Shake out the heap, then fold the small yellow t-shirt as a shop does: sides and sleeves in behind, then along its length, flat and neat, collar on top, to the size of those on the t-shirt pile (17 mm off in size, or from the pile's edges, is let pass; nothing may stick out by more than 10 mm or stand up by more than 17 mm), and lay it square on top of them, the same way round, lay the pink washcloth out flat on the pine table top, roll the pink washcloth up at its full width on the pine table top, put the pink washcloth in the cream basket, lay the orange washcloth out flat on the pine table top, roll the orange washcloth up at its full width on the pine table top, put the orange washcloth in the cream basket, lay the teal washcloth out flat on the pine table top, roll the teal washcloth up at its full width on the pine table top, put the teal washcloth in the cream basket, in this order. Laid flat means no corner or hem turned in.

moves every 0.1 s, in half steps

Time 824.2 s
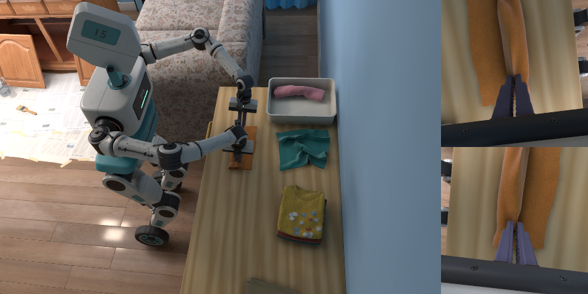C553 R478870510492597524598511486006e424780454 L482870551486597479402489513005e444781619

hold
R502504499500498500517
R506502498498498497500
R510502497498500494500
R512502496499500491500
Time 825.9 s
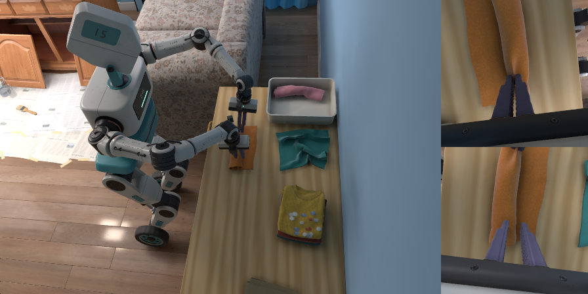C553 R480862509511597521599492487023e420773448 L482870551486597479401489513005e444781619

hold
hold
hold
hold
R493500500498500494519
R488498501496500488500
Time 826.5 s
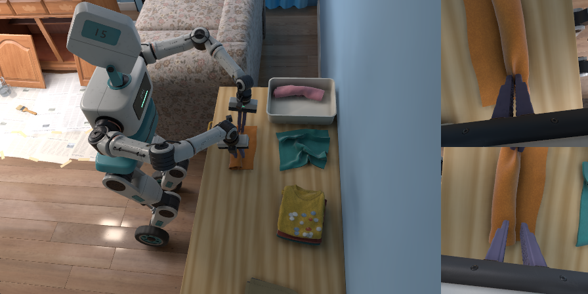C553 R480862509513597521599490487023e419771447 L482870551486597479401489513005e444781619

R481494501496500481500e482466486
R477494502497500475500e477456485
R472496503497500472500e477466482
R472498503496500471500e480484480
R478500503495500472500e487504478
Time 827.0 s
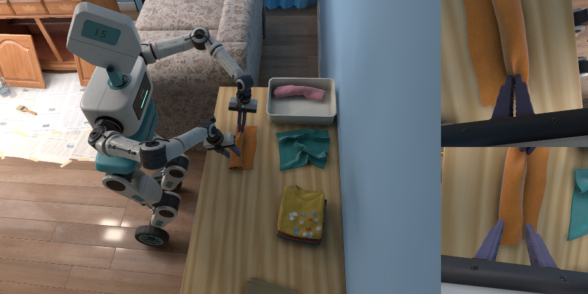C553 R473861510535592517593466488042e413763443 L482870551486597479401489513005e444781619

R482504503497500475500e493524476
R487518502498500480500
R490532503498500484500
R495536503499498491500
R502530499
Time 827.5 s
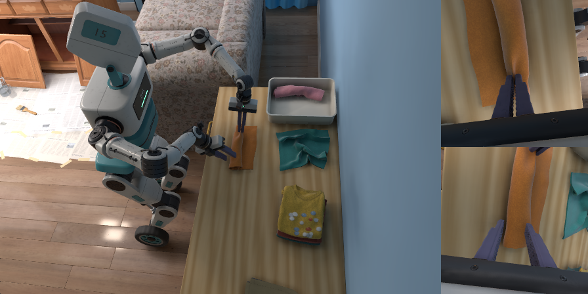C553 R470867510551585516586450489042e414771439 L482870551486597479401489513005e444781619

R504522499
R504518499
hold
R502504499
hold
hold
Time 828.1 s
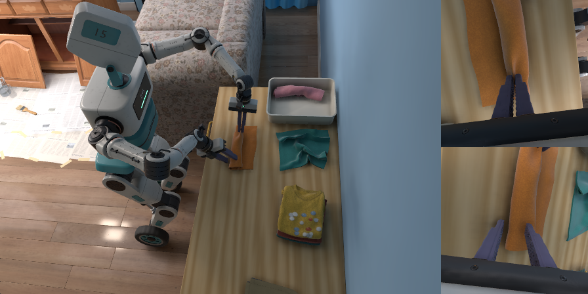C553 R470870510551585516586450490042e415773440 L482870551486597479401489513005e444781619

L506504501500500497517
L510504500500500493500
R500500500 L513502501500500493500
L513502501500500493500
hold
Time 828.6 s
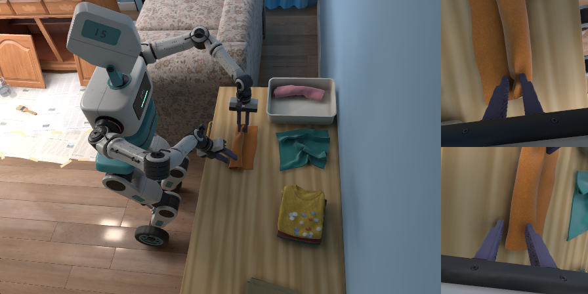C553 R470870510551585516586450490042e415773440 L484870551491597479401494513022e444780619

hold
hold
hold
L500488500499500491500
L499474498497500482500
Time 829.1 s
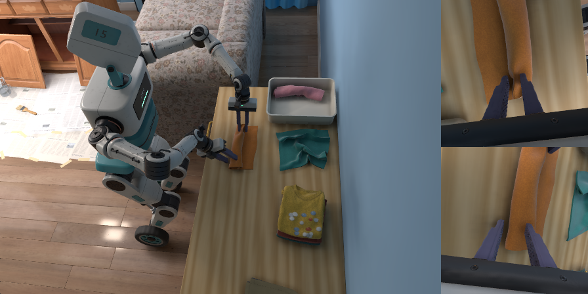C553 R471870510551585516586450489042e415773440 L484868551496597478401499513022e443779621

L500466497496500481500
L502468499498500484500
L500480500499500491500
hold
hold
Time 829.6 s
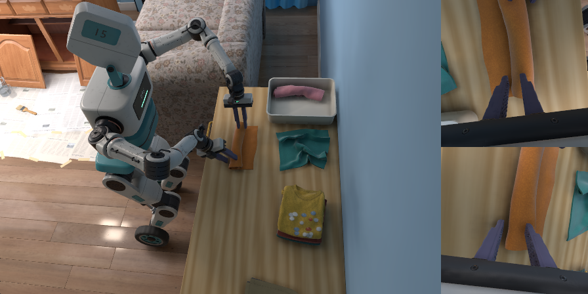C553 R470870510551585516586450490042e415773440 L484862551506597476401509513022e441773626

L502500499500500500500
hold
hold
L497500502500500493520
L491498504499500488500
L485494503499500481500
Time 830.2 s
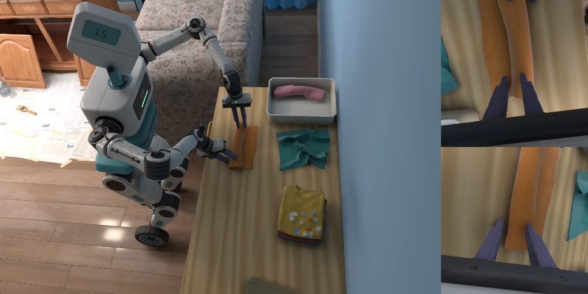C553 R470870510551585516586450490042e415773440 L484862551510597476402513513022e440772628

L482494503497500475500
L481494504496500471500
L481496504496500471500
L481500501497500472500e490502524
L483506500497500475500
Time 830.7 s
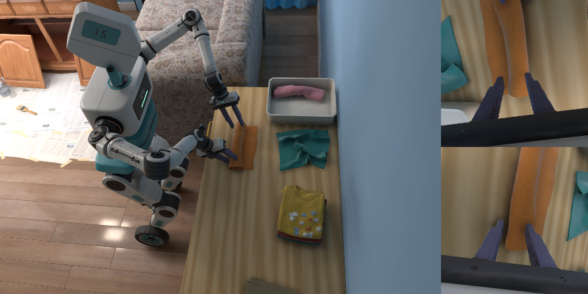C553 R470870510551585516586450490042e415773440 L478861552535590473409539513042e436766634

L487520502498500480500
L488530501498500484500
L496534501499500491500
L501530502
L503524500
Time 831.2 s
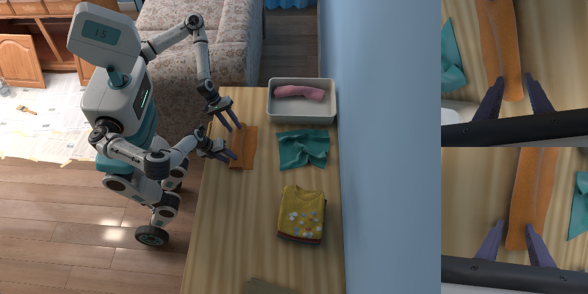C553 R470870510551585516586450489042e415773440 L476868552545585472414550512042e437774636

L504516499
L503508500
hold
L500502500
hold
R500500500500500500489 L500500500499500498489
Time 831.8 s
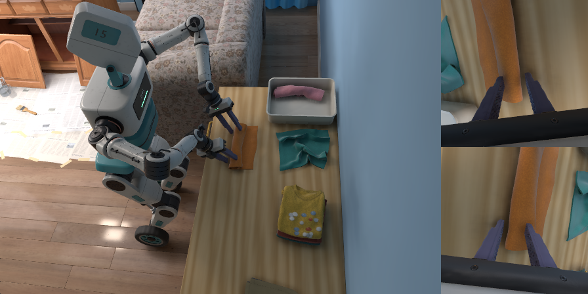C553 R470870510551585516586450490042e415773440 L477870552545585472414550512042e438775636

R502502499502502499500 L502502499
R503502500
R504502499 L502504499
R506502501
L500502500
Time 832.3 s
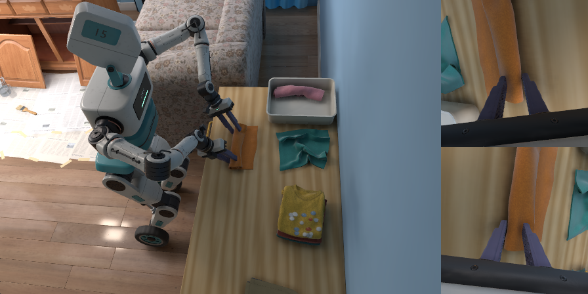C553 R471871510551584516586450488031e415774439 L477871552546584471414551512031e438776636

hold
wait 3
R500502500500500500490 L500502500500500500490
R499504498 L500504500
R499504498 L500504500
R500504500 L500504500500500503500
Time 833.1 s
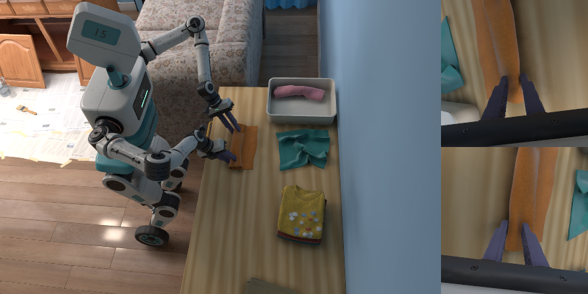C553 R471871510551584516586450488021e415775439 L477871552546584471414550512022e438776636

R502504499500500500492 L500504500500500503492
hold
R500502500
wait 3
R500502500501500502495 L500504500500500500495
L500506500
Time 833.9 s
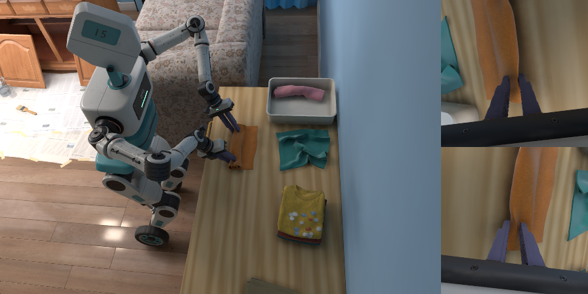C553 R471872510551584516586450488020e415775439 L477871552545584471414550512019e438777636

R502504499500500500495
L503506500
R500504500500500500495 L503506500500500500495
hold
L500506500501500502496
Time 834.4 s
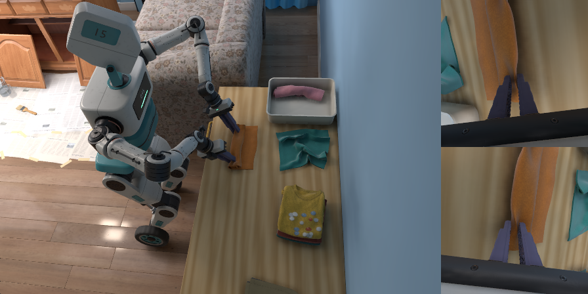C553 R471872510552584516586450488013e415775439 L477872552546584471415551512013e438777636

R502502499501500502496
hold
hold
L501506502500498500497
R500502500498500501496 L501506502500498500497
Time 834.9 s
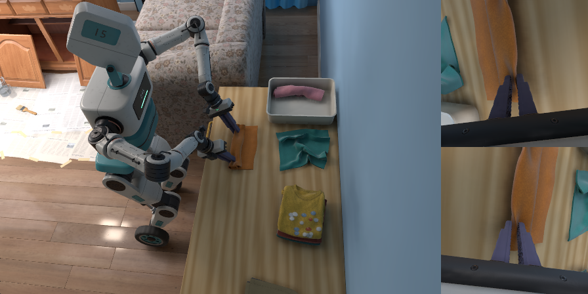C553 R471872510551584517586450488012e414775439 L477872552546584471415551511011e438777636

L500506500501500502497
R500504500500500500504 L500506500501500502497
L501506502501500502497
hold
L501506502500500503497
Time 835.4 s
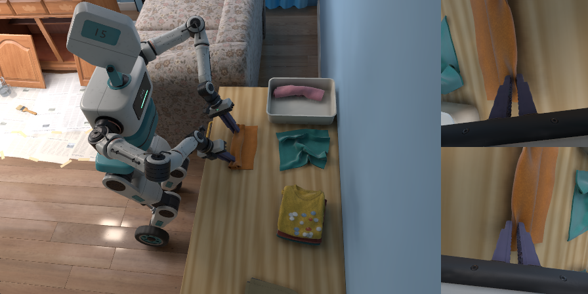C553 R471872510552584516586450488011e415775439 L477872552546584471414550512011e438777635

hold
hold
R497502500500502503500 L494506502
R493500500499502506500 L488504504501498504500
R484498502499500508500e498500497 L483502504500498507500e497506507
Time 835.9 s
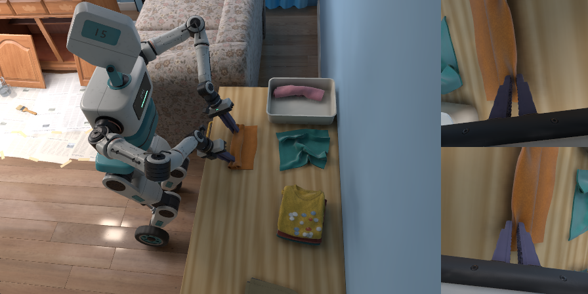C553 R470872510551585516586451488011e415775439 L476871552545585471414549511011e438777636

R478498503500500510500e494504492 L478500503503500510500e499506508
R475496503502500513500 L473500504502500513500
R474494501502500516500 L472498505503500518497
R475492503503500522500 L473494504503500522500
R478492503504500529500 L478492503505498528500
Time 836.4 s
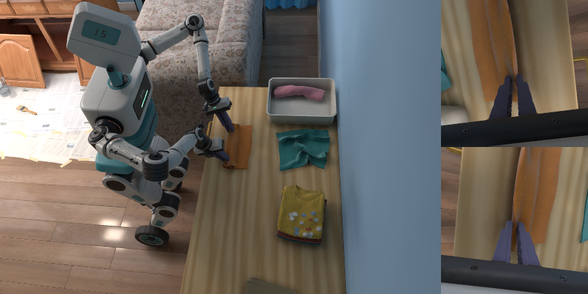C553 R464870511538591517592463487010e413773438 L470870553533590473408537512010e437775637

R488492501503500532500 L487492502504498534500
R499490498504500534500 L496492501503500535500
R504492499507500534500 L503492500501500536497
R504494499507500534504 L504494499501500536500
R504494499507500534500 L504496499501500536500
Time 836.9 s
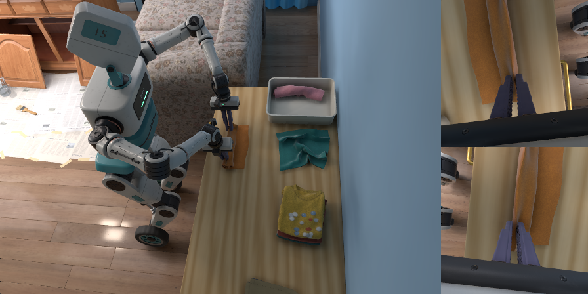C553 R463868511509597522599494486010e415774440 L469868553503597476401506512009e439775634

R504494499509500533500 L506494498500500534500
R507496500509500533500 L507494500500500534500
R507498500507500534500 L507496500503500535500
R506498498507502534500 L506498498503500535500
R508498497506502533500 L506498498502500533500
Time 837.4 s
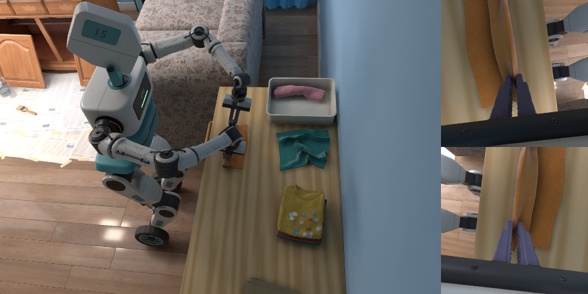C553 R465866511477592531595528487009e421783448 L471867553471593477405473512009e443783623

R509498499506500533500 L507498500502498533500
R512498499505500531500 L513498501502498533500
R518498497503502525504 L517500500503500525500
R522500497500502514500 L520500498503500515500
R524502495500500503500 L523500498502500503500
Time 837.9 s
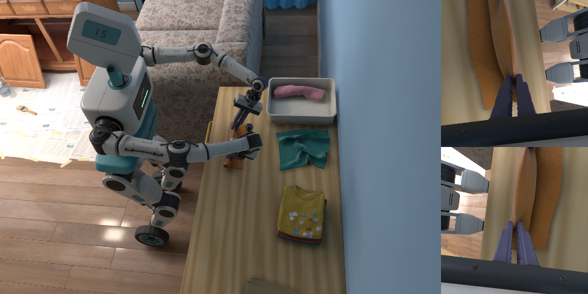C553 R468866511455582535585551488008e428793467 L474866552448583478415449511008e446793604

R527502496497498495500 L526502499501500494500
R528504495496498491500 L528504497502500489500
R529504496493498487500 L530504498502502486500
R531506495494500485500 L532504497501502484500
R531506495494500482500 L530508498502500482500
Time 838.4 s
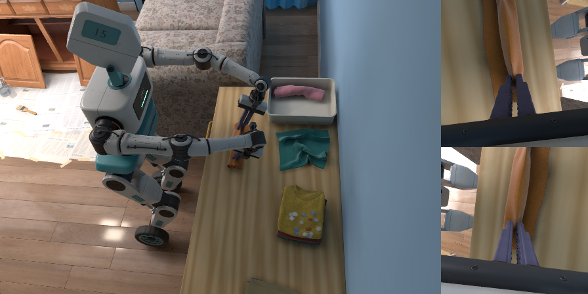C553 R476866510462587531589543488008e429794474 L482867551456587479410457512008e446793599

R531510495494498475500 L530510498501500474500
R529510496492498469500 L529510499501502467500
R522510497492500469504 L522510499500502468500
R517510496495500472500e486464449 L517510500499500471500e498466546
R514508495495500479500 L514510500499500478500
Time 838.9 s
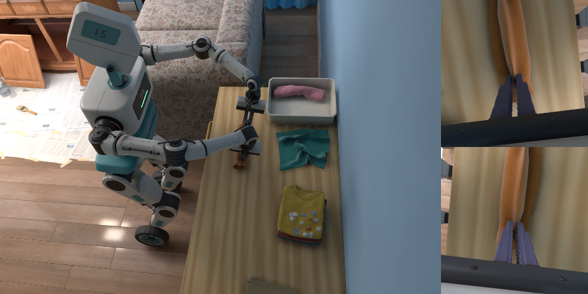C553 R482869509485596525597519487007e427786461 L488869551479596479403482513008e446785610

R509506496496500483500 L510508500500500483500
hold
R503506498
hold
hold
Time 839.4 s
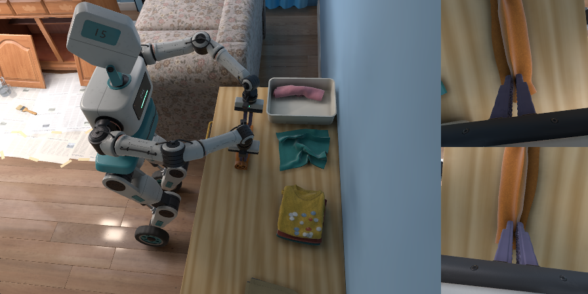C553 R484869509492597524598512486007e426783458 L489869550486597479401489513008e445783613

hold
hold
R499504498 B501500500
R496504498 L500506503 B502500500
R494506499 L495506503 B504500500
R492506499 L491506504 B505500500
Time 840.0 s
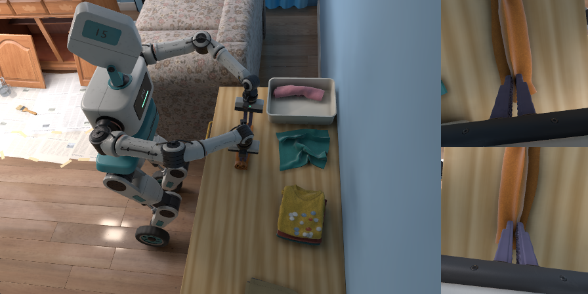C553 R483869509492597524598511487007e426783458 L489869550486597479401489513008e446783614

R489506498 L488506504 B507500500
R484506499 L486506505 B508500500
R483506500 L482506506 B509500500
R478506501 L479506505 B511500500
R476504500 L477506506 B513500500
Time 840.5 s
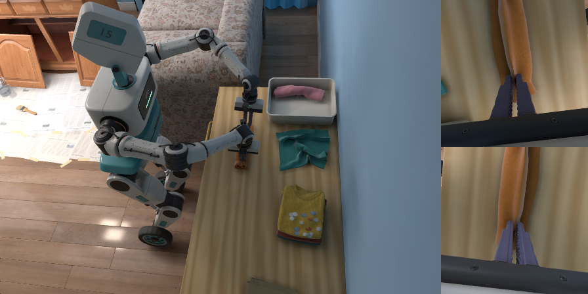C553 R483869509492597524598511486007e429781453 L489869550487597479401489513008e450781617

R474506501 L475506506 B513500500
R471506501 L473504507 B514500500
R470504502 L470504507 B515500500
R470506502 L470506507 B516500500
R468506500 L470506507 B516500500
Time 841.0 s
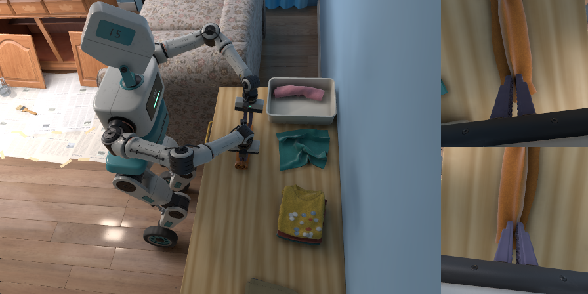C553 R484869509492597524598511486007e435778448 L489869550487597479401489513008e456779621

R468506500 L469506508 B516500500
R468506500 L469506508 B516500500
R467506502 L470506507e493488515 B516500500
R470504502 L470506507e494486512 B516500500
R471504501 L470504507 B515500500
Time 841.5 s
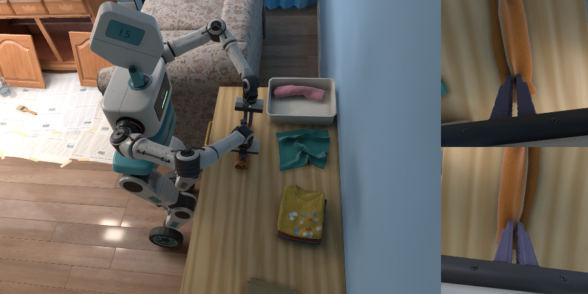C553 R484869509492597524598511486007e441776442 L489870550487597479401489513008e463776625

R471506501 L473504507 B514500500
R473506500e491486491 L475504506 B513500500
R476504500 L475506506 B513500500
R477506502 L477506506 B512500500
R480506500 L482506506 B510500500
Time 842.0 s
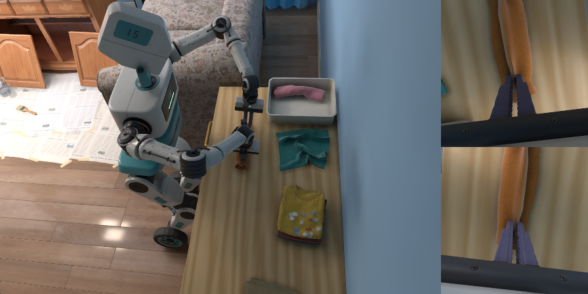C553 R484869509492597524598511486007e446773439 L489870550487597479401489513008e469774627

R483504500 L483504504 B508500500
R484504499 L486504505 B507500500
R489506498 L491506504 B506500500
R493506497 L495506503 B504500500
R496506498 L497504502
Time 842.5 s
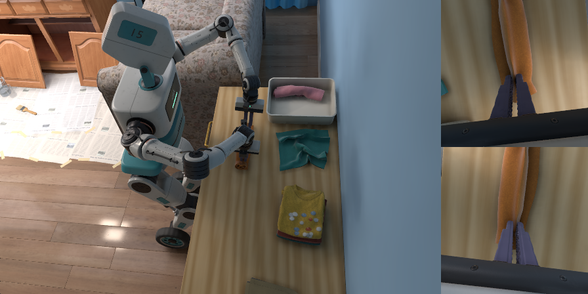C553 R484869509492597524598512486007e449773438 L489869550486597479401489513008e472774628

hold
hold
hold
R504500499500500497517 L500500500500500500500
R509500499500500493500
R510500497499500491500
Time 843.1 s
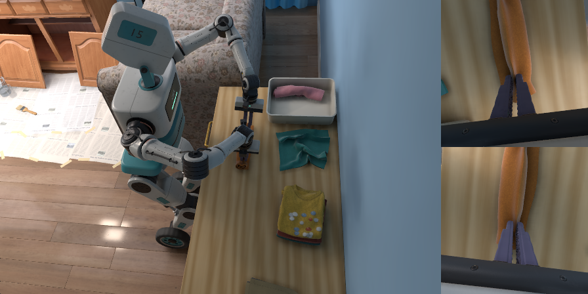C553 R485869509494597524599509487015e449772437 L489869550486597478401489513008e472774628

R509502496497500492500
hold
hold
hold
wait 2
R500486500500498493500
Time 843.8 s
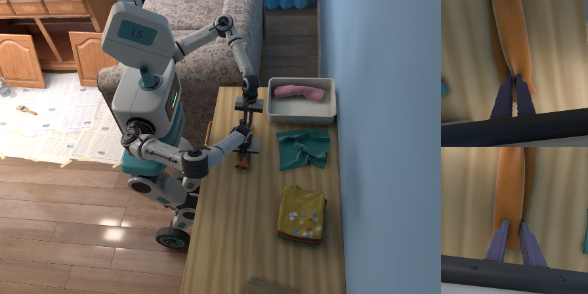C553 R486869509498597523599506486024e448771437 L489869550486597479401489513008e472773628

R500472500498498484500
R500466500498500480500
R502468499497500482500
R502480499500500490500
R500494500500500497500
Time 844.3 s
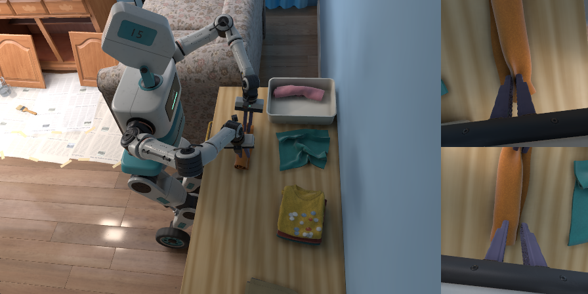C553 R486861508512597522599491487024e444764435 L489869550486597479401489513008e472773628

hold
hold
hold
R493500500498500494518
R488498501498500487500
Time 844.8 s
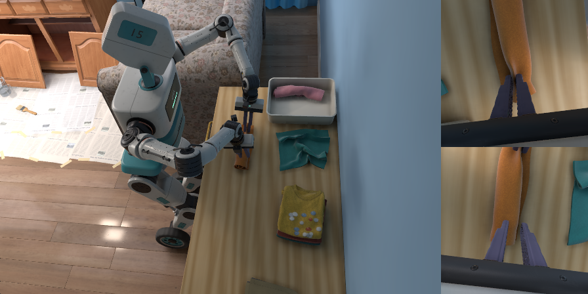C553 R485861508513597521599489487024e444763435 L489869550486597479401489513008e472773628

R482496503497500482500
R477496502495500476500e489482495
R475496503496500471500e493498493
R478496503497500468500e498506494
R481502504496500471500
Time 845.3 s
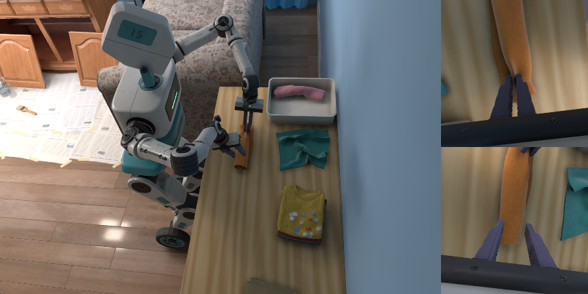C553 R480860509533593518594468488042e442761433 L489869550486597479401489513008e472773628

R485508503495500476500
R488522504497500482500
R491534501500500486500
R496536501e514552500
R500532500500500497500e508550494
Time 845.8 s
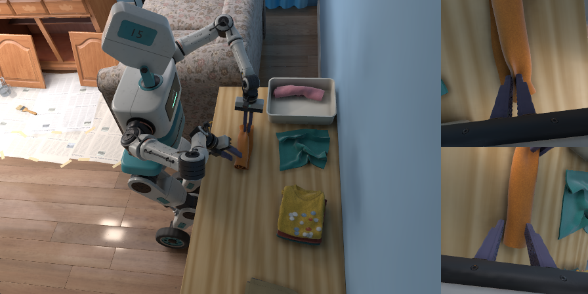C553 R476866510550585516586451489042e446771435 L489869550486597479401489513008e472774628

R504524499e504540495
R504518499e503520498
Re501510502
R500504500
R500500500500500500500
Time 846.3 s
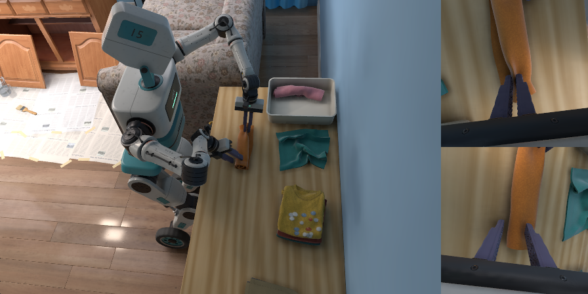C553 R477870510551585516586450489042e447776434 L489869550486597479401489513008e472774628

hold
L503504500500500500517
L506504501500500497500
L508502501501500494500
L510502500500500493500
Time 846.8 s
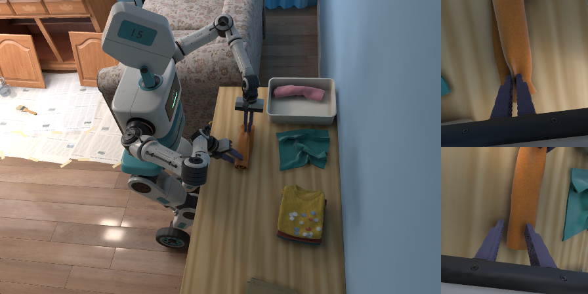C553 R477870510551585516586450489042e447776434 L491869550489597479401492513019e472773628

L510502500500500493500
L506500501501500494500
L503500500
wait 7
L500502500
hold
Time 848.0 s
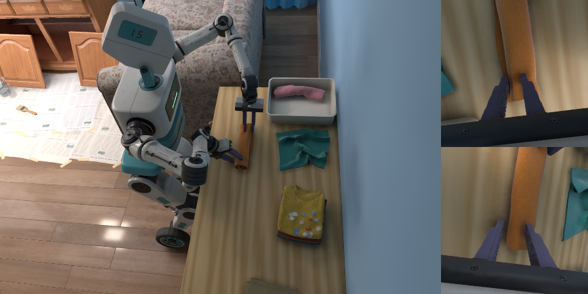C553 R477870510551585516586450489042e447776434 L492869550492597479401495513025e471773628

hold
hold
L500484500497500492500
L500470500497500485500
R500500500 L500462500497500482500
L502466499498500484500
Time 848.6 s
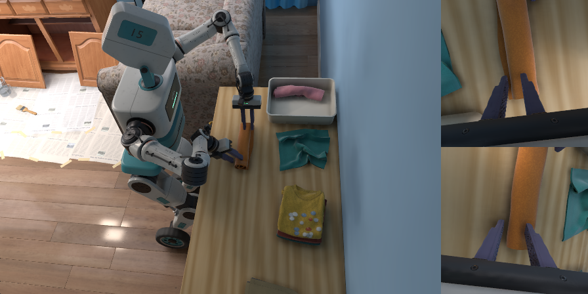C553 R477870510551585516586450489042e447776434 L491864550501597477401504513025e469768631

L502480499499500488500
hold
hold
hold
L494498502499500496517
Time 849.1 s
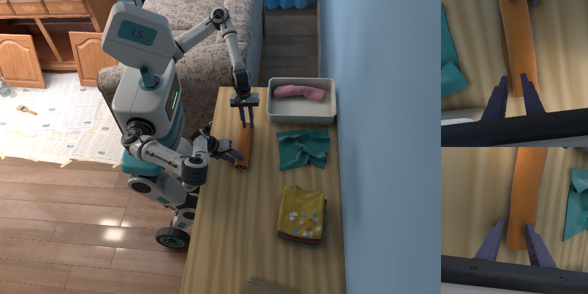C553 R477870510551585516586450489042e447776434 L492861550506597476401509513025e468766632

L488496504499500488500
L481496504498500480500
L475496503497500475500
L473494504496500471500e490502517
L476496505497500468500e496514515
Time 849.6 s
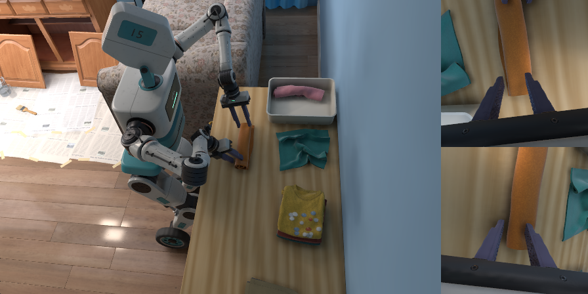C553 R477870510551585516586450489042e447776434 L486860551525593474405529513042e465764636

L481502501496500471500
L483508500497500478500
L487522502497500482500
L491534501497500485500e515558497
L494536499499500491500e513562505
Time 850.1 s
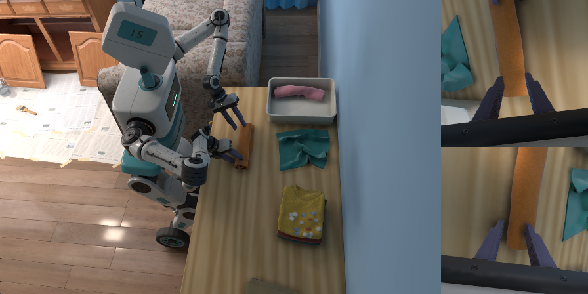C553 R477870510551585516586450489042e447776434 L482864552544585471413548512042e467773636

L502530499
L504524499
L504518499
hold
L500504500
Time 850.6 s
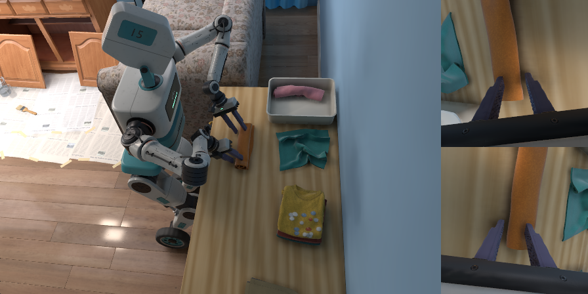C553 R477870510551585516586450489042e447776434 L482870551545585471414549511042e469780636

hold
L500500500
R500500500500500500490 L500500500500500500489
R500502500
R502502499 L500502500499500498500
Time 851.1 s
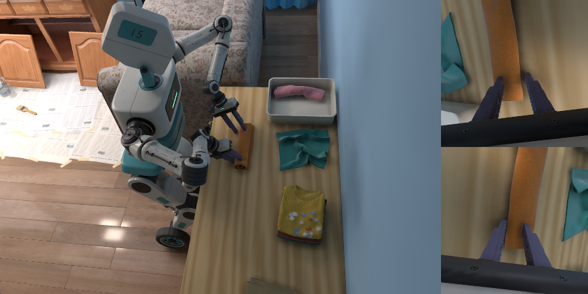C553 R477871510551585516586450489032e447776434 L482870551545585471414550512039e469780636

R502502499 L502502499
R502502499
hold
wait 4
R498500501
hold
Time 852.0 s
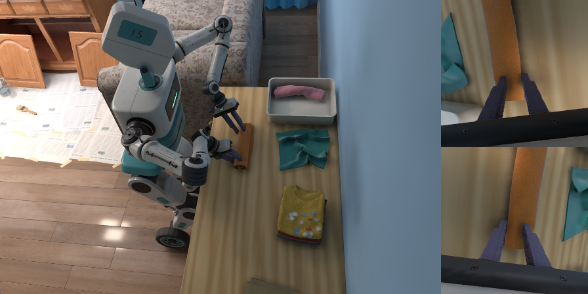C553 R477871510551585516586450489032e447777434 L483871551545584471414550511031e469780636

hold
hold
R500502500500500500490 L501502502502500499490
R500504500 L501504502
R500504500502500499489 L500506500
R500504500 L500506500500500500497
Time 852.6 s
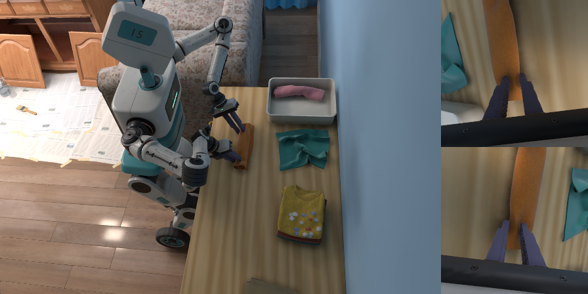C553 R477871510552584516586450488022e447777434 L483871551546584471415551512020e469781636

hold
hold
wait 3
R502504499498502501494 L500502500501500502494
hold
L500504500500500503500
